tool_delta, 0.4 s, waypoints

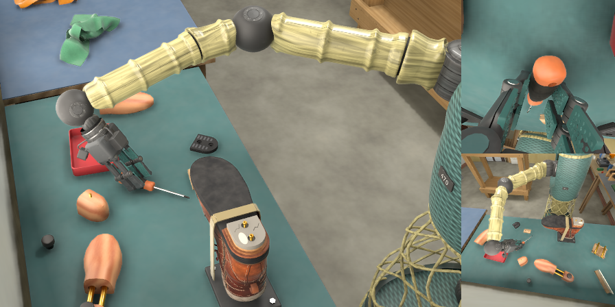R -237 1045 1049, 56 81 -20, 32 0 95, 30. Camera 1078, 0 68 74, 100 0 0

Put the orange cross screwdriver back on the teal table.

R500501501500500500524
